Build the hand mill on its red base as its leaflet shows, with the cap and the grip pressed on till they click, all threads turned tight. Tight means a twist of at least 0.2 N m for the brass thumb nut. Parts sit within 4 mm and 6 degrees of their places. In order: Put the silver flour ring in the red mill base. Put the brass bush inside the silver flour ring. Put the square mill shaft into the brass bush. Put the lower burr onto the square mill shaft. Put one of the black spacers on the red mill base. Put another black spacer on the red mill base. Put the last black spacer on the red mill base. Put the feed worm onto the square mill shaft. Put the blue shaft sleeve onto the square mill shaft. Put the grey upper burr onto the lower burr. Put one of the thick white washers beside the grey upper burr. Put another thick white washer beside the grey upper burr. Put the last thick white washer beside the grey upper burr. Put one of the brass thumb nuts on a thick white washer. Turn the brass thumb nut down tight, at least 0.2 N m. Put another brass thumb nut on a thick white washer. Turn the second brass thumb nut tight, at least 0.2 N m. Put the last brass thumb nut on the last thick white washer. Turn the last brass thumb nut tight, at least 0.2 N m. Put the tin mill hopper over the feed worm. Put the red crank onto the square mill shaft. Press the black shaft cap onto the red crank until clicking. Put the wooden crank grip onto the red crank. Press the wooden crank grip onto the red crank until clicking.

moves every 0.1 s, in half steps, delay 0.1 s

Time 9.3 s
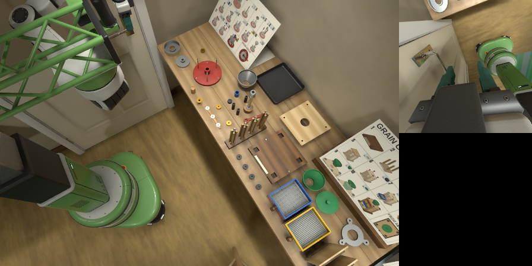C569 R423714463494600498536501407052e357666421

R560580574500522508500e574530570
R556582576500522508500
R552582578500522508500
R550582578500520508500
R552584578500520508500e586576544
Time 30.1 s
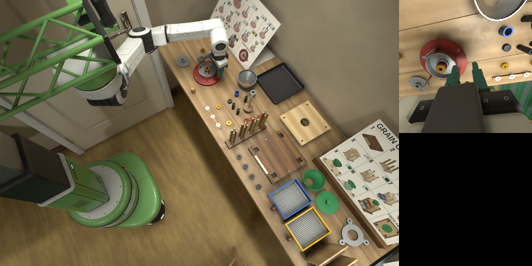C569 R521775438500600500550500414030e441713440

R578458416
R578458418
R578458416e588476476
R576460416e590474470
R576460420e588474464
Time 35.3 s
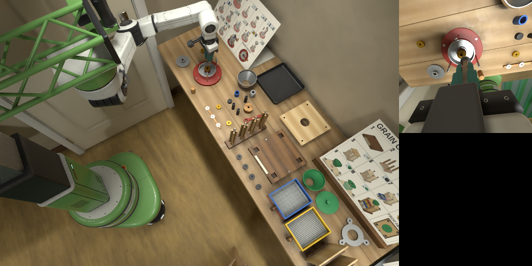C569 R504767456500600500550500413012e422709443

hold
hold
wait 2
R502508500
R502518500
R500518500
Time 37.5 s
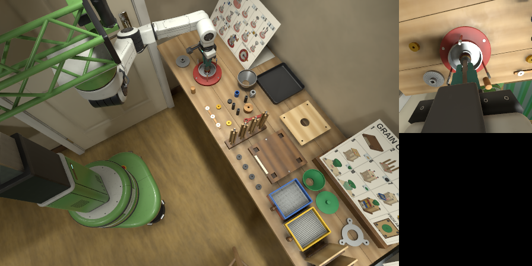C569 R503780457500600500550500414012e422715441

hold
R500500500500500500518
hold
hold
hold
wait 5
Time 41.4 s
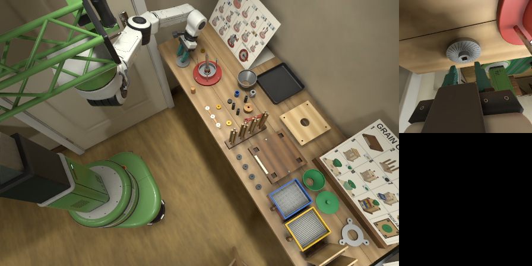C569 R466791477457587475550500414040e434706444

R502528498500488500500
R502524498500490500500
R500514498500494500500
hold
hold
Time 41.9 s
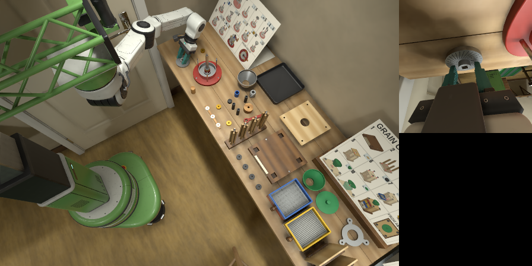C569 R466797476459587471558500418040e437709443

R500500500500500500460
hold
hold
R500498500
hold
hold
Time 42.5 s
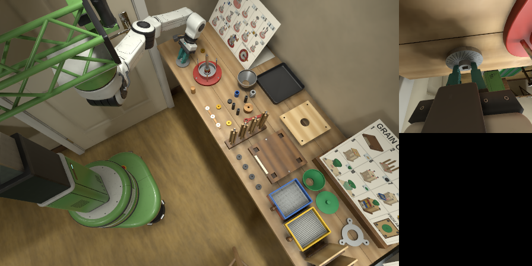C569 R466797476459586471558500418026e437709443

hold
hold
R500476500
R500450500e476466516
R500426502
R500416500
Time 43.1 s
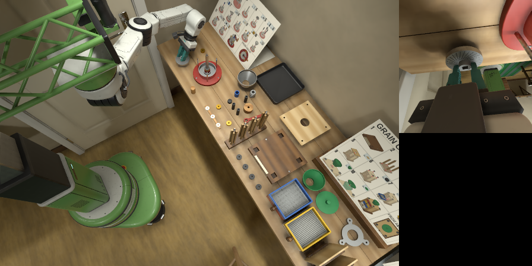C569 R466788477459587471558500418025e432704445

R500412500
R500412500
R502412500e478450512
R502412498e482446512
R508414494
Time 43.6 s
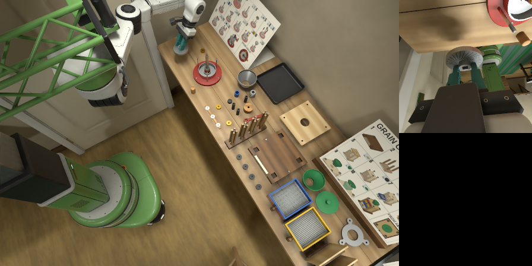C569 R467765477459587471558500418025e425691449

R522418486
R546430474500502500500e516484502
R568446460500506500500
R586468448500508500500
R598486443500508500500e576492494
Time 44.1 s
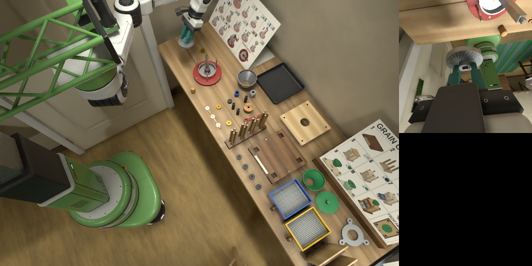C569 R481749468458587473555500416025e431686449

R600498441500508500500e584490490
R592500444500508500500e580488486
R566512460e564490488
R538524478e540500490
R514520492e518506496
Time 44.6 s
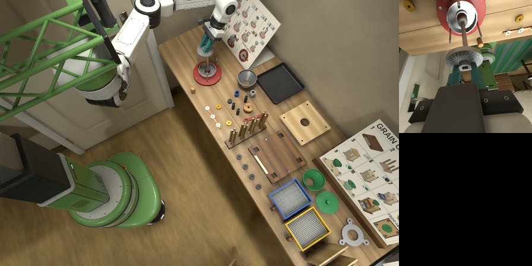C569 R501752457457587475550500414025e449684447

hold
R500498500500502500500
hold
R500498500500500500500
hold
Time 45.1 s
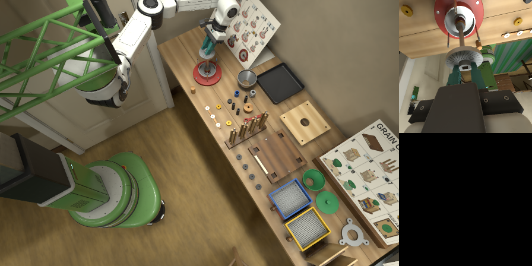C569 R501753456457587475550500413025e450684446

R500506500
R500514498
R500516498
R500512500
R500508500
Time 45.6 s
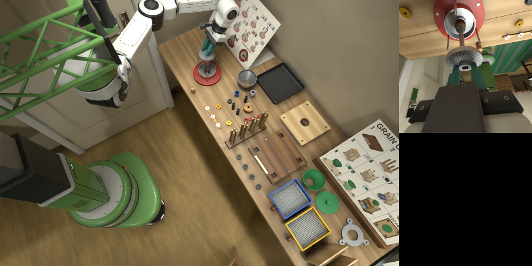C569 R501757456457587475550500413025e450687446

R500508500
hold
hold
hold
R500514500
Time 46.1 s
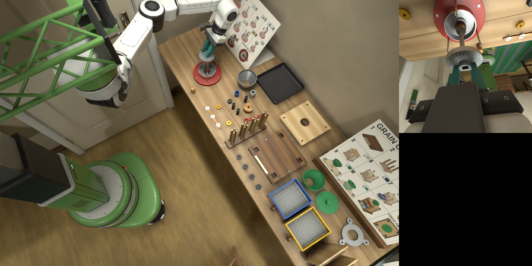C569 R501758456457587475550500413025e451687446

R500532500
R500546498
R500548498
R500550500
R500550500e516524490
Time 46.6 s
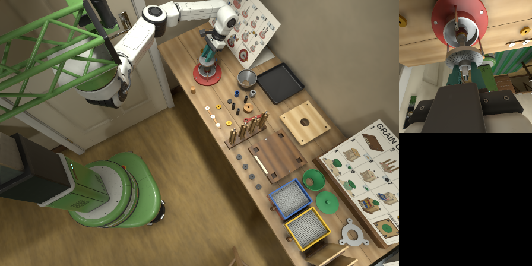C569 R501770456457587475550500413025e453695444

R500550500e514524488
R500548500e514526488
R500542498e510526488
R500530500e510516492
R500516500
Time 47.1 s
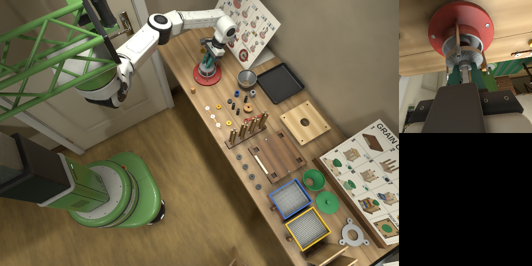C569 R501782456457587475550500413025e456701441

hold
hold
R500500500500500500515
hold
hold
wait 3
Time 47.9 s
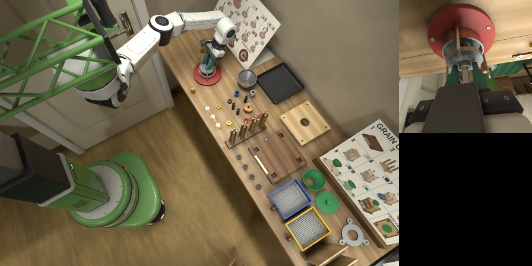C569 R501783456457587475550500413039e457701440

hold
hold
R500472500
R500444500
R500422500
R500414498e478450518
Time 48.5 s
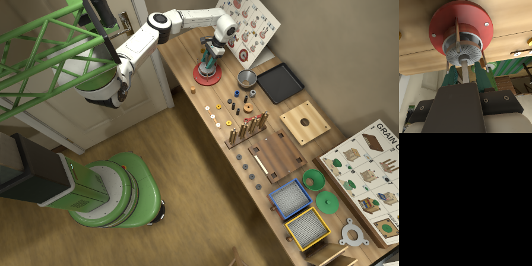C569 R501776456457587475550500413040e453696443

R500408498e484444518
R504412494500500498490
R532436472502506492500
R564462446506512484500
R588488426508516476500
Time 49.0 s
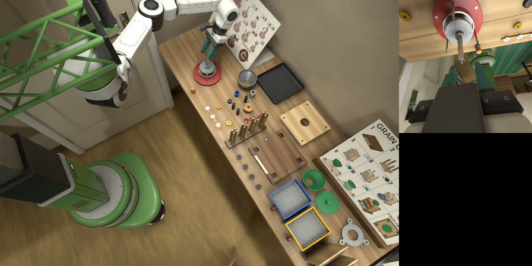C569 R506755452460589478547500412039e452685446

R596498421510518472500e538498488
R600502417510520472500e544494484
R602502417510520472500e550496480
R602502417508518472500e554502476
R600504417508518472500e550506474
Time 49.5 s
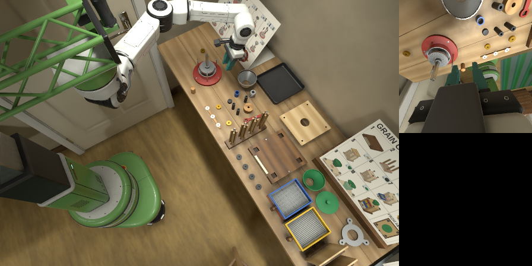C569 R532755431480598492531498405030e464685441

R592520422510520472500e550512472
R580540434510518472500e542518474
R556564454506510482500
R530580474
R512590490
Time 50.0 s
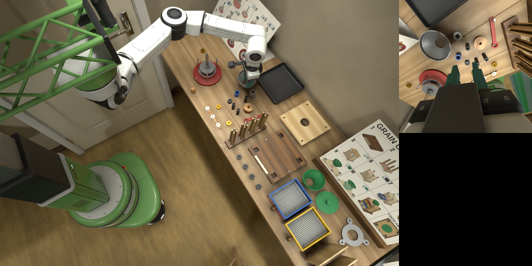C569 R553765414500600500518500402030e475692433

R502590498
R500576500e504538484
R500556500e504524488
R498530500
hold
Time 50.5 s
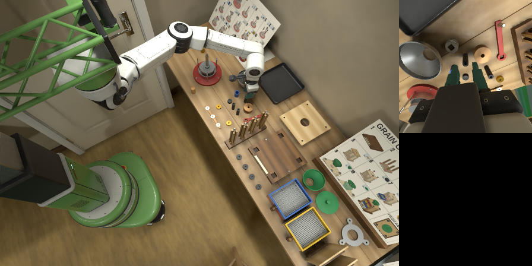C569 R553785413500600500518500402030e477701429

hold
hold
R500518500
R500536500
R500542500
